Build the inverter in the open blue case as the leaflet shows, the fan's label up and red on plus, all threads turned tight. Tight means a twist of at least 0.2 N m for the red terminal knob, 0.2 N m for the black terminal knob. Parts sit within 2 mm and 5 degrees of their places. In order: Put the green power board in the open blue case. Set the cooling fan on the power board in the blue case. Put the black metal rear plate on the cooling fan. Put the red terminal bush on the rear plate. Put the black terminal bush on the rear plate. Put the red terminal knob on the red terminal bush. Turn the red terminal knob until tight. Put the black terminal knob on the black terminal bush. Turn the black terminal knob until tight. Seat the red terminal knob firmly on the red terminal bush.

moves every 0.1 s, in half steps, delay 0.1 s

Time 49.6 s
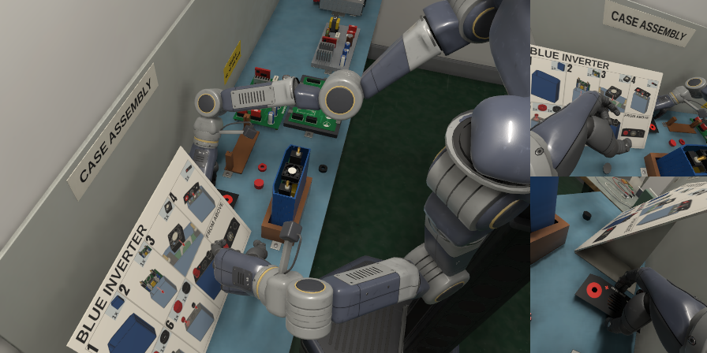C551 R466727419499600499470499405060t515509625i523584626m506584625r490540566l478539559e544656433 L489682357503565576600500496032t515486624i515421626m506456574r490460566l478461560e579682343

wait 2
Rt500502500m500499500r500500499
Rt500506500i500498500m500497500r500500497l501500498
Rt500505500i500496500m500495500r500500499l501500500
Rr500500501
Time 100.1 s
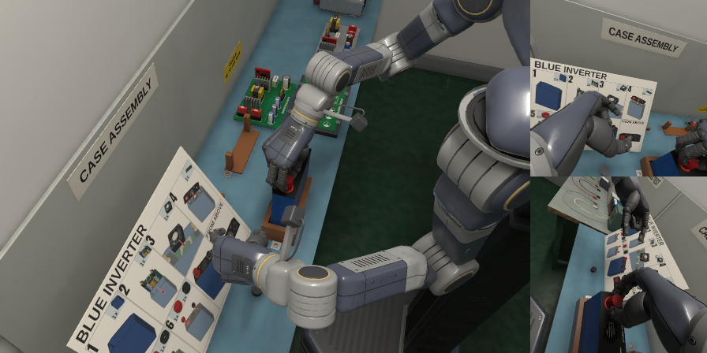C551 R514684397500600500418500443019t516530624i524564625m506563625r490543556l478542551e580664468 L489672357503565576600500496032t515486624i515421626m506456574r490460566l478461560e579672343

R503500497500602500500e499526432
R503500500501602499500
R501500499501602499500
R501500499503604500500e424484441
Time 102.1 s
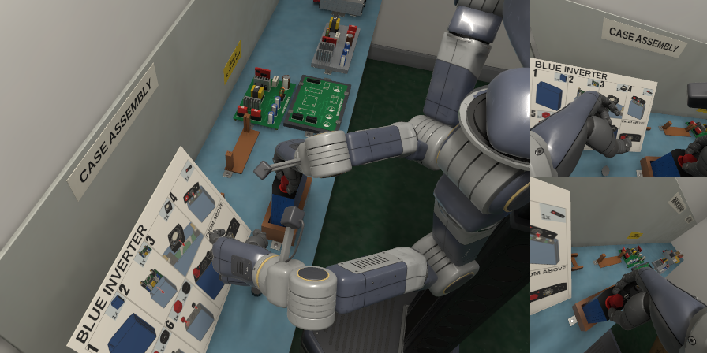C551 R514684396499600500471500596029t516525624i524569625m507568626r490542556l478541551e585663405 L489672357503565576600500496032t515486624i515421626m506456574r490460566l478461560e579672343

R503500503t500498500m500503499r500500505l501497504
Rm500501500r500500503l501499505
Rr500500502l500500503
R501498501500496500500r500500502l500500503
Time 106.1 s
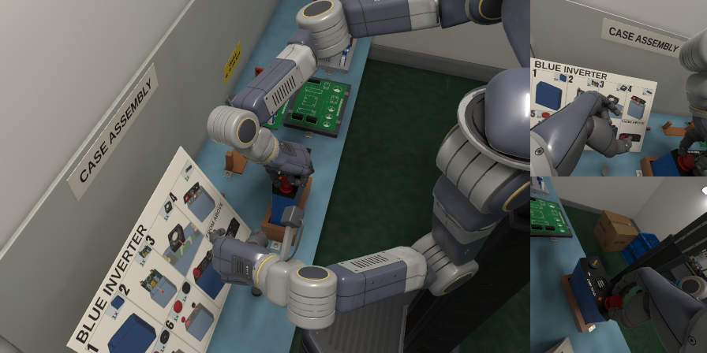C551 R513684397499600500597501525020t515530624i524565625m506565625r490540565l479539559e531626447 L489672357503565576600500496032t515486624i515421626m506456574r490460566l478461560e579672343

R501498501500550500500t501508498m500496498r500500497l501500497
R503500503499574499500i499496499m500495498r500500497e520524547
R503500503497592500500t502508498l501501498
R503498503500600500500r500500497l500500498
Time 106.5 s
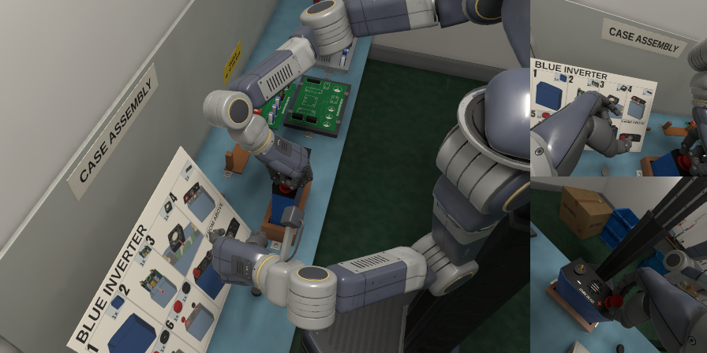C551 R513684397499600500597501474020t515530624i524565625m506565625r490540561l479539556e536631457 L489672357503565576600500496032t515486624i515421626m506456574r490460566l478461560e579672343

R504498501500602500500e555546573
R504500501500602500500r500501497l500500498
R504500501500602500500
R503500503500602500500e581550553
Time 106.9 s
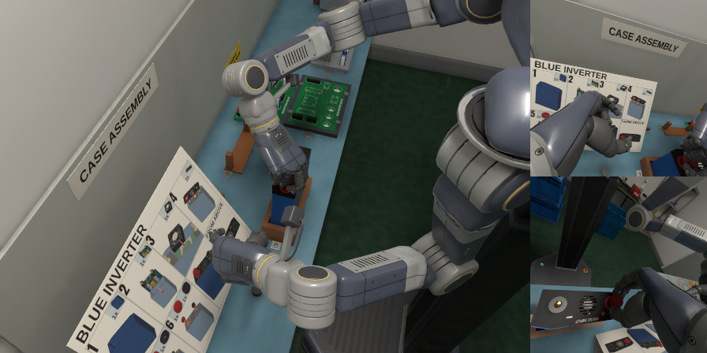C551 R513684397499600501551501414020t515530624i524565625m506565625r491541558l479540553e550642471 L489672357503565576600500496032t515486624i515421626m506456574r490460566l478461560e579672343

R501500501499602499500t502508498r499501498l500501498
R503500500499602499500
R504500501500602500500t503510497i499495499m500494498
R503500500500602500500t502509498m500495499r500502499l500501499
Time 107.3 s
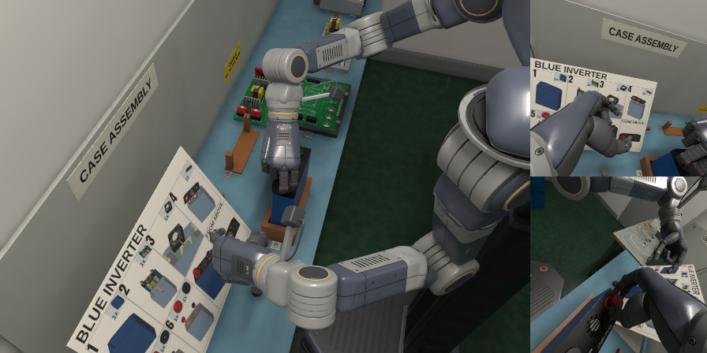C551 R514684397500600500477500403019t515531624i524565625m506565625r490541556l478541551e568653477 L489672357503565576600500496032t515486624i515421626m506456574r490460566l478461560e579672343

R504500498500604500500t502510497m500494498
R504500498500604500500t502511497i499494499e555550453
R501500499500602500500t502512497m499493498
R501500499503602500500
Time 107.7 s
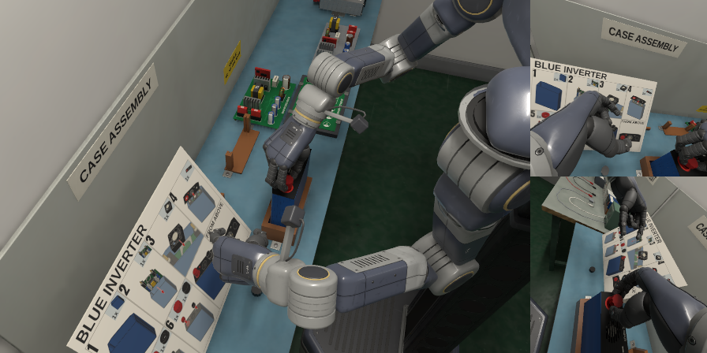C551 R514684397500600499416499446019t515531624i524564625m506565625r490543556l478542551e581664467 L489672357503565576600500496032t515486624i515421626m506456574r490460566l478461560e579672343

R503500500503602500500
R503502500501604499500e464508441
R501502501501604499500
R500500500503602500500
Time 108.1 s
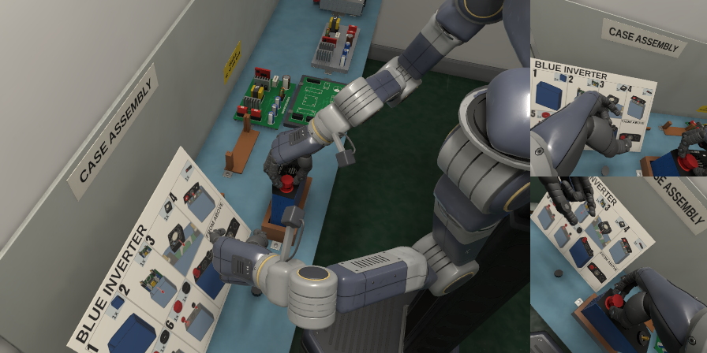C551 R514684397500600499402500520019t515531624i524564625m506564625r490543556l478542551e575667453 L489672357503565576600500496032t515486624i515421626m506456574r490460566l478461560e578672343

R501500499501596501500
R501498499499568501500e479498433
R500498497499538501500e527516430
R503498500500526500500t503510497i499495499m500495498e548518428
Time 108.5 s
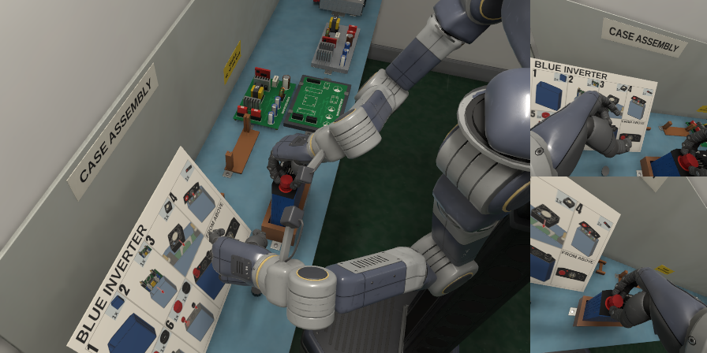C551 R513684396499600499426500567019t514531624i524564625m506564625r490543556l478542551e570667439 L489672357503565576600499496032t515486624i515421626m506456574r490460566l478461560e578672343

R504500501501524499500t503509498i500496499m500496498e546512431
R501500501500524500500t503510497m500495498e539506435
R501500501500524500500t502508498m500496499e532502440
R501500501500524500500i499496499e526498443
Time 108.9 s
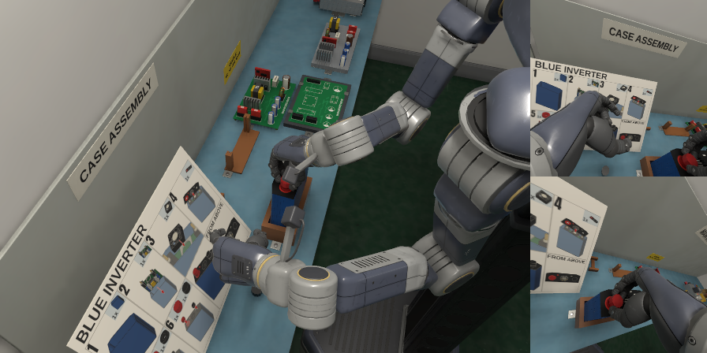C551 R514684396500600500439500579019t515530624i524564625m506564625r490543556l478542551e579668425 L489672357503565576600500496032t515486624i515421626m506456574r490460566l478461560e579672343

R501500501500526500500t501507498i499497499m500497499e522494445
R501500501500534500500t501503499i500499499m500499499e522486434
R501500501500542500500t500499500i500501500m500501500e521478422
R503500500500536500500t500499500i500502500m500502500e516478437
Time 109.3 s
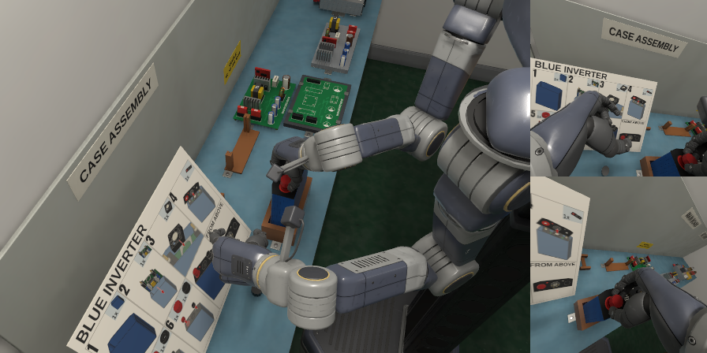C551 R513684396500600500461500592021t515529624i524565625m506565625r490543556l478542551e584666410 L489672357503565576600500496032t515486624i515421626m506456574r490460566l478461560e578672343

R504500501500524500500t501497500i500504500m500503500
R503500503t501496500i500505500m500504500e502492483
R502500504500504500500t500495500i500505500m500504500r500499502l500499501
Rr500498506l501498505
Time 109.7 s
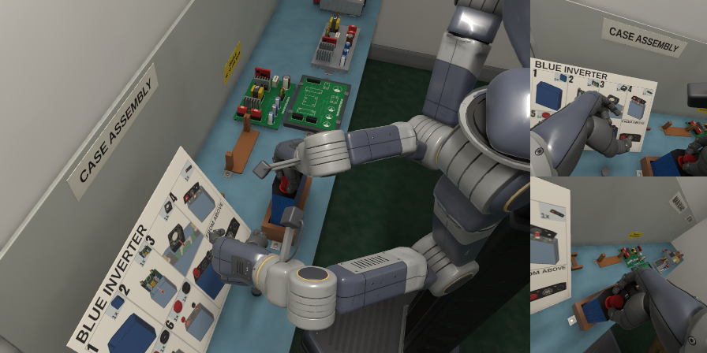C551 R514684396500600500471500596029t516525624i524570625m506569625r490543556l478541551e585663405 L489672357503565576600500496032t515486624i515421626m506456574r490460566l478461560e579672343

Rr500498504l500499504
R503500500500498500500m501501500r500497504l500500505
R503500500500482500500t500499500r500498504l500499504e514506505
R503498500500460500500l501499504
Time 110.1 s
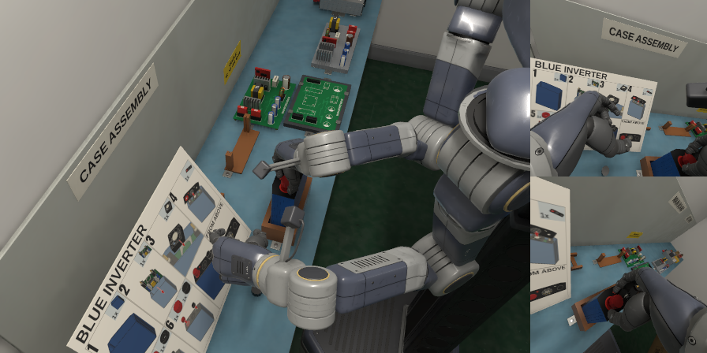C551 R514684396500600500466500594033t515523624i524571625m506571625r490539562l478540557e586664406 L489672357503565576600500496032t515486624i515421626m506456574r490460566l478461560e579672343

R503498503499432501500e537526546
R503500503499408501500r500501502
R504498504501396501500
R503498503501394501500
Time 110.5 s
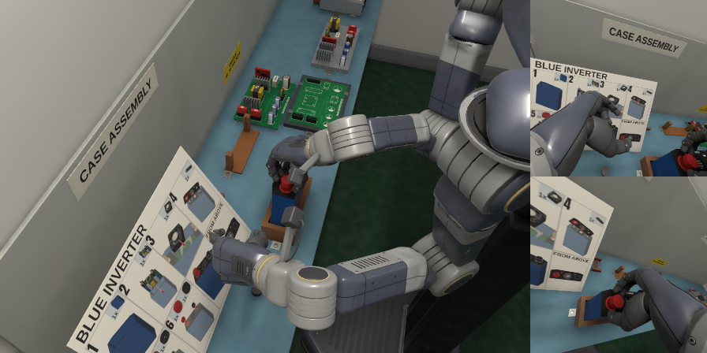C551 R514684397500600500417500556033t515523624i524571625m507571625r490540565l479539559e594670420 L489672357503565576600500496032t515486624i515421626m506456574r490460566l478461560e579672343

R501500501500394500500
R501500501500396500500r500500501
R503498503500398500500
R503498503499398501500
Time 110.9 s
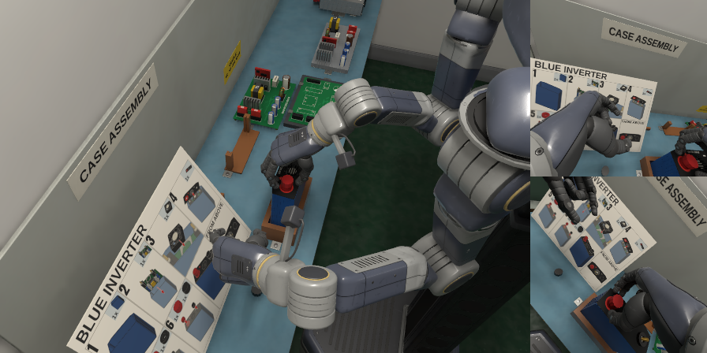C551 R514684397500600501402500481033t515523624i524571625m507571625r490540566l479539559e599672432 L489672357503565576600500496032t515486624i515421626m506456574r490460566l478461560e578672343

R501500501499398501500
R501500501500396500500
R500498500500394500500
R500498500500392500500
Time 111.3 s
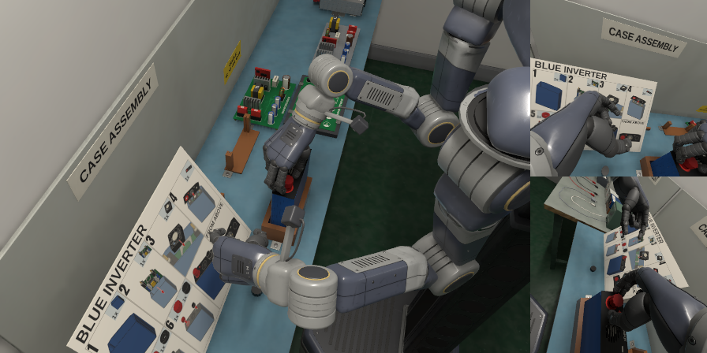C551 R514684397500600500444500417033t515523624i524571625m507571625r490540566l479539559e591671427 L489672357503565576600500496032t515486624i515421626m506456574r490460566l478461560e579672343

R500498500500392500500e411474458
R500498500500394500500
R501498499500414500500
R500498500499444501500e451488528
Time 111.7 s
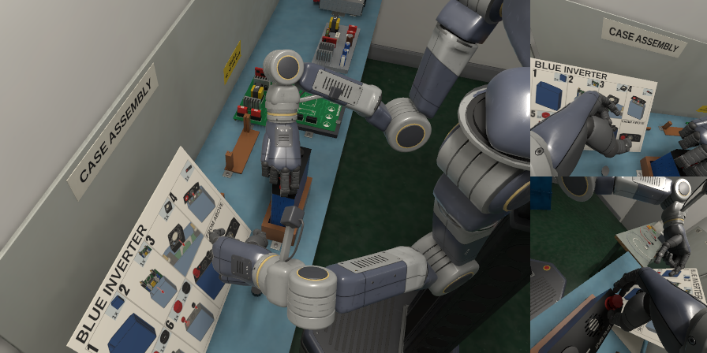C551 R513684397500600500515500401033t515523624i524571625m507571625r490540566l479539559e573666421 L489672357503565576600500496032t515486624i515421626m506456574r490460566l478461560e579672343

R503498500499460501500e462496560
R504500504500464500500e464494567
R503500503500466500500e464488559
R503500500500464500500e462484552
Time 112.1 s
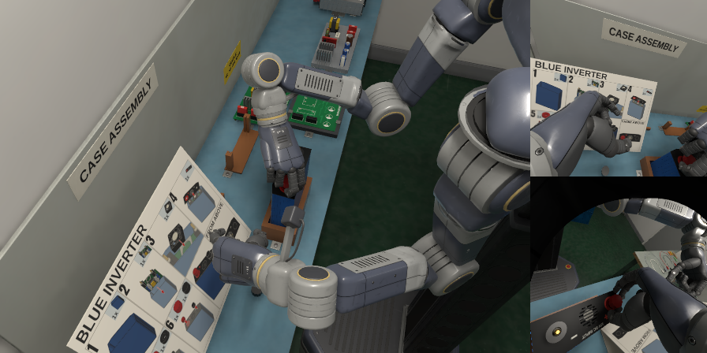C551 R513684397499600500542500409033t515523624i524571625m507571625r490540566l479539559e566664434 L489672357503565576600500496032t515486624i515421626m506456574r490460566l478461560e579672343

R501498496500454500500e451472555
R503500497500442500500e437458559
R503500500500434500500e431446554
R503500500500422500500e422428543
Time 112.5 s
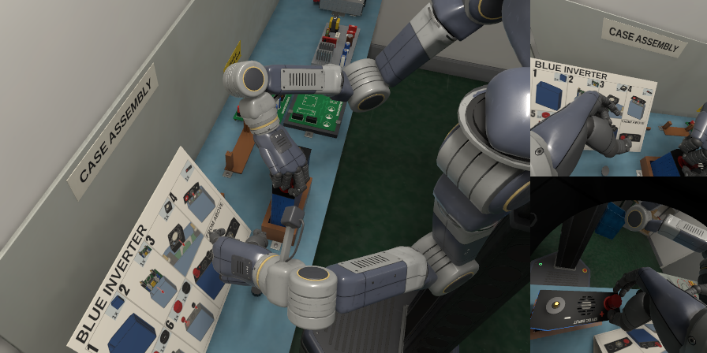C551 R513684396499600500575500434033t515523624i524571625m507571625r490540566l479539559e553656446 L489672357503565576600500496032t515486624i515421626m506456574r490460566l478461560e579672343

R503500500500408500500e415410529
R503500500500400500500e417398509
R504500498500398500500m500499500e426394487
R504500498500410500500t500508500i500491500m500495500e445412475
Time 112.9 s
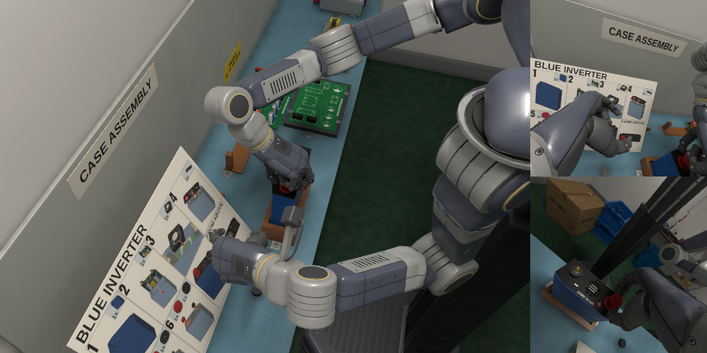C551 R513684396499600500600501501033t515523624i524571625m507571625r490540566l479539559e536635448 L489672357503565576600500496032t515486624i515421626m506456574r490460566l478461560e579672343

R503500500500430500500t500509500i500490500e466440472
R504498501501460499500t500504500i499495500m500495500e482464481
R504498501500492500500t500503500i499501500m500495500
R501500501500510500500t500502499i499497499m500499499e497494503
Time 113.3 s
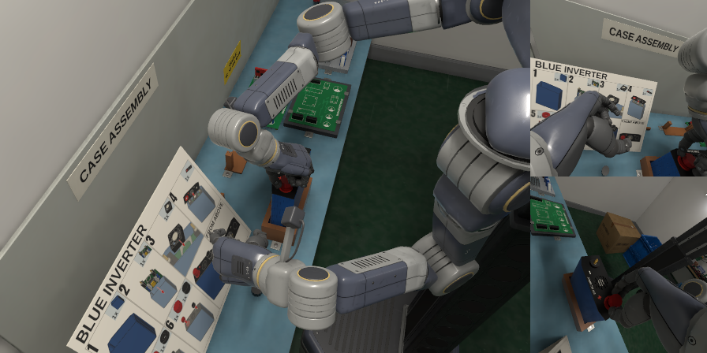C551 R513684396500600500595500533022t515529624i524566626m507565626r490540566l479539559e531626445 L489672357503565576600500496032t515486624i515421626m506456574r490460566l478461560e579672343

R501500501500514500500t500507498i499493498m500497498r500501498l500500499e499498504
R501500501500524500500t501509498i499492498r500500497l501500497
R504500501499540501500t501508498m499496499
R504498501499562501500r500500497
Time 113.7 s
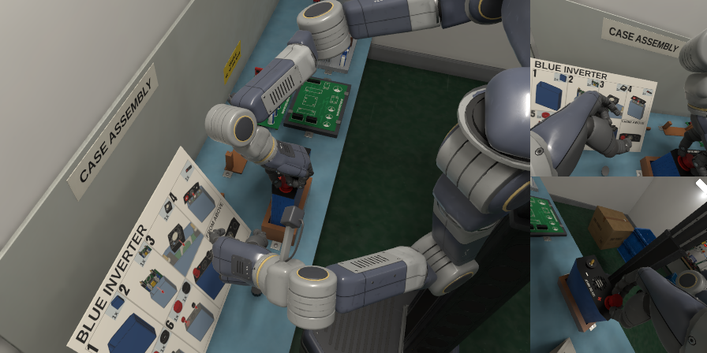C551 R513684396500600500599500514019t514531624i524565625m506564625r490540564l479539557e532627448 L489672357503565576600500496032t515486624i515421626m506456574r490460566l478461560e579672343

R503498503500584500500t502507498r500500497l500500497e526528558
R503500503499598499500m500497499r500500497
R501500501497602500500t502508498r500500497
R503498503500602500500r500500497l500501498e560546574
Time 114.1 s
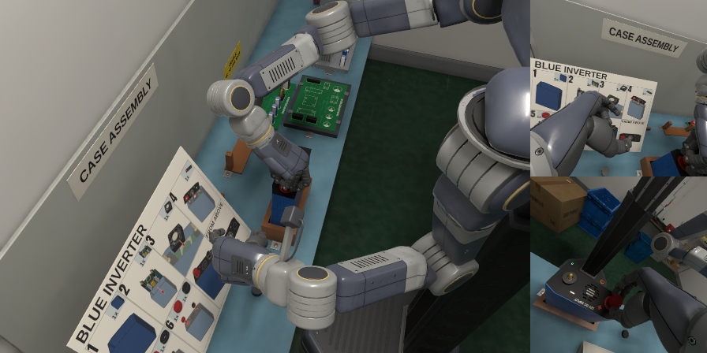C551 R513684397500600500585500447019t515530624i524565625m506564625r491540560l479539554e540636462 L489672357503565576600500496032t515486624i515421626m506456574r490460566l478461560e579672343

R503498503500602500500
R504500501500602500500
R504500501500602500500t503509498r499501498l500501498e582550546
R504500501500602500500t503508498m500498499
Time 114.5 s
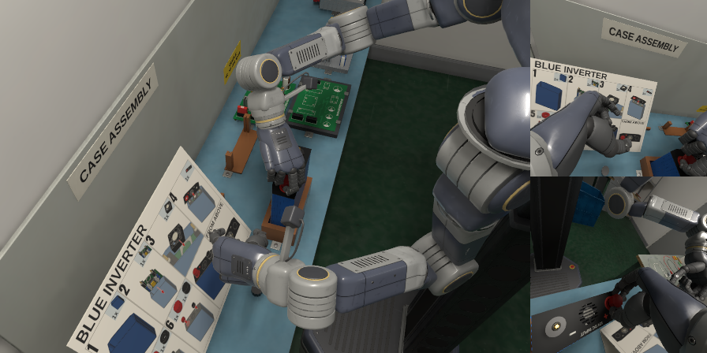C551 R513684397499600500524501403019t514530624i524564625m506564625r490540558l479540552e556646475 L489672357503565576600500496032t515486624i515421626m506456574r490460566l478461560e579672343

R504500501499602499500t503509498l500501499
R504500498499602499500t503510497i499493498m500497498r500502499
R504500498500602500500t503511497i499492498m500496499l500501500
R504500498500602500500t503512497m500496499
